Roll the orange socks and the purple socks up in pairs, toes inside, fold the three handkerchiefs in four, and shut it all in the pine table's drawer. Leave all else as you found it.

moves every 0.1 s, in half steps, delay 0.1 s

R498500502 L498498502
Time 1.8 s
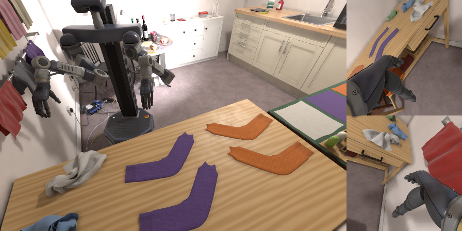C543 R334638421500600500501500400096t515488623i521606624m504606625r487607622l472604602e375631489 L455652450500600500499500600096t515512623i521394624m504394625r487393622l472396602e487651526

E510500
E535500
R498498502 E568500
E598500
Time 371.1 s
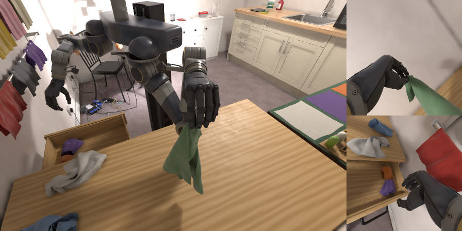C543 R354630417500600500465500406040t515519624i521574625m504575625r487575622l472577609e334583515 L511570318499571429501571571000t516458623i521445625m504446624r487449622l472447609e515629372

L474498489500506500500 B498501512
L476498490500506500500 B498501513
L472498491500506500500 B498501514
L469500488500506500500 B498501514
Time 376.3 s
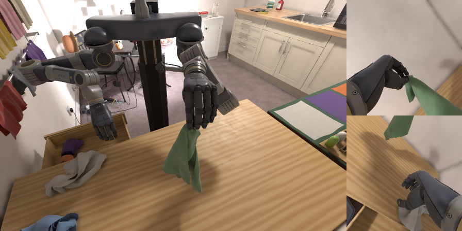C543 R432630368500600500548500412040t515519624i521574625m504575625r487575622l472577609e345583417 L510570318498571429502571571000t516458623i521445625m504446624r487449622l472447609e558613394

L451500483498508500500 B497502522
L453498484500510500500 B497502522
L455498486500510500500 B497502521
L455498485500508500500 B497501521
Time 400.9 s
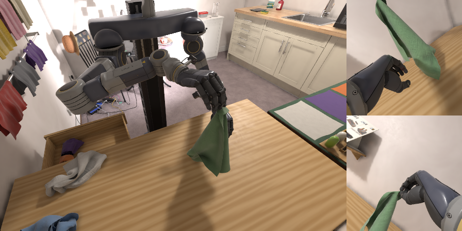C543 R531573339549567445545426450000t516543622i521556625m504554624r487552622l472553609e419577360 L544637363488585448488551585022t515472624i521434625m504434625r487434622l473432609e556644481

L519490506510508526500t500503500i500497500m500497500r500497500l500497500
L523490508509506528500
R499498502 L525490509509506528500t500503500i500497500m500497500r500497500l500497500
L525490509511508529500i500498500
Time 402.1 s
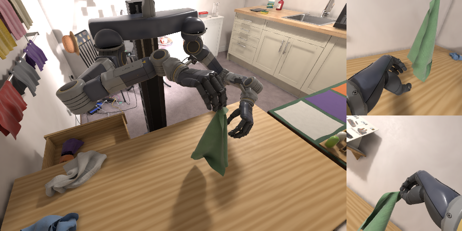C543 R531573339549567445545426450000t516543622i521556625m504554624r487552622l472553609e420577360 L558630368430567475482517597041t515481624i521425626m504425625r487424622l472422609e577630478

L515494505508506526500t500502500i500499500m500499500
L507496503506504516500
hold
hold
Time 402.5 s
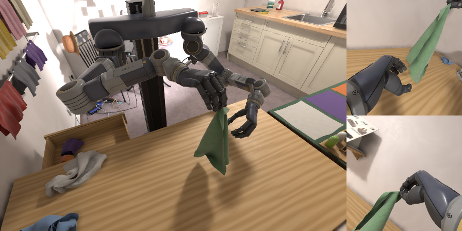C543 R531573339549567445545426450000t516543622i521556625m504554624r487552622l472553609e420577360 L560629369420557482484509598045t515483624i521423626m504423625r487423622l472421609e579629476

hold
hold
hold
L497500501
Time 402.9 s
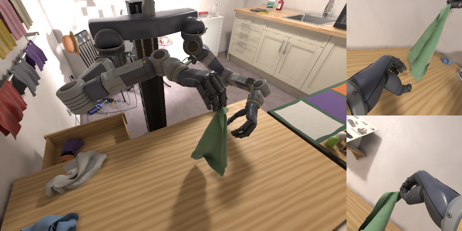C543 R531573339549567445545426450000t516543622i521556625m504554624r487552622l472553609e420577360 L560629369420557482484509598045t515483624i521423626m504423625r487423622l472421609e579629476

hold
hold
L497498501
hold
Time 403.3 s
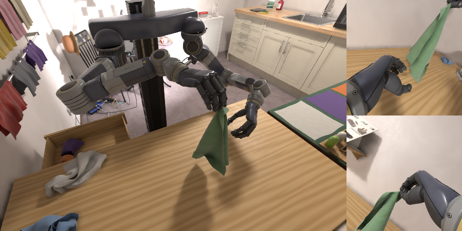C543 R531573339549567445545426450000t516543622i521556625m504554624r487552622l472553609e420577360 L560629369420557482484509598045t515483624i521423626m504423625r487423622l472421609e579629476

hold
hold
hold
hold
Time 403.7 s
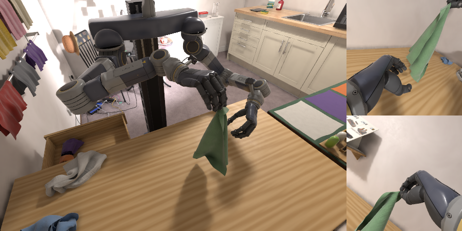C543 R531573339549567445545426450000t516543622i521556625m504554624r487552622l472553609e420577360 L560629369420557482484509598045t515483624i521423626m504423625r487423622l472421609e579629475

hold
hold
hold
hold
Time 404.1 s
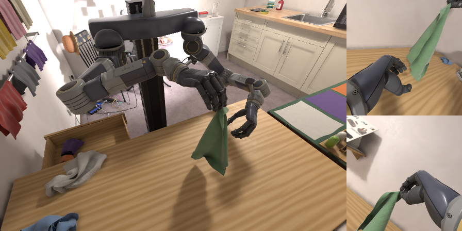C543 R531573339549567445545426450000t516543622i521556625m504554624r487552622l472553609e420577360 L560629369420557482484509598045t515483624i521423626m504423625r487423622l472421609e579629475

hold
hold
hold
hold
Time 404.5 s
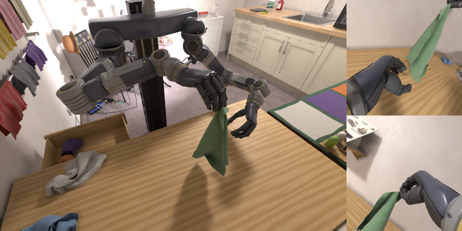C543 R531573339549567445545426450000t516543622i521556625m504554624r487552622l472553609e420577360 L560629369420557482484509598045t515483624i521423626m504423625r487423622l472421609e579629475

hold
hold
hold
hold
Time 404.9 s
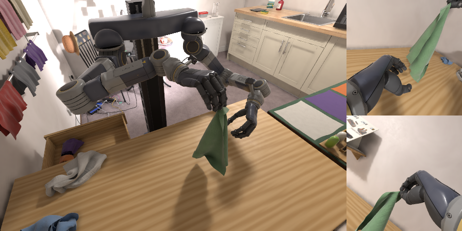C543 R531573339549567445545426450000t516543622i521556625m504554624r487552622l472553609e420577360 L560629369420557482484509598045t515483624i521423626m504423625r487423622l472421609e579629475

hold
hold
hold
hold
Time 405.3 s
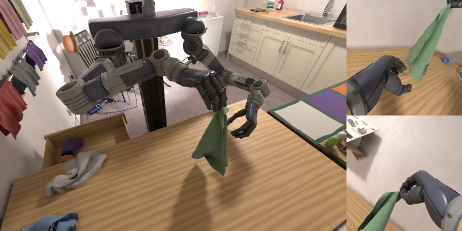C543 R531573339549567445545426450000t516543622i521556625m504554624r487552622l472553609e420577360 L560629369420557482484509598045t515483624i521423626m504423625r487423622l472421609e579629475

hold
hold
hold
hold
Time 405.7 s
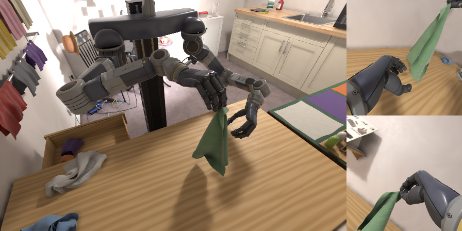C543 R531573339549567445545426450000t516543622i521556625m504554624r487552622l472553609e420577360 L560629369420557482484509598045t515483624i521423626m504423625r487423622l472421609e579629475

hold
hold
hold
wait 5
L493500497497486501500t500499500r500501500l500501500
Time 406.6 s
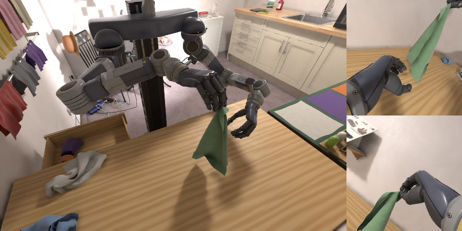C543 R531573339549567445545426450000t516543622i521556625m504554624r487552622l472553609e420577360 L560629369420557482484509598045t515483624i521423626m504423625r487423622l472421609e579629475

L488500492497472503500r500502500l500502500e476522524
L485500494497468503500t501495500i500503500m500501500
L485500494497468503500t500498500m500503500r500502500l500502500
L484500491497470503500t500497500m500502500
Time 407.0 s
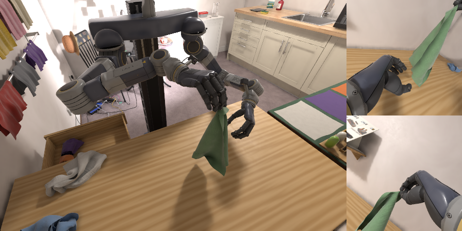C543 R531573339549567445545426450000t516543622i521556625m504554624r487552622l472553609e420577360 L558630367423555468468510594043t515481624i521424626m504423625r487424622l472422609e574633480

L484500491497470503500t500499500i500502500m500503500r500502500l500502500
L486500492497468503500t500497500i500502500m500501500
L484500493497468503500t500499500i500502500m500503500r500502500l500502500
L484500493497468503500t500497500i500502500m500501500e447528501
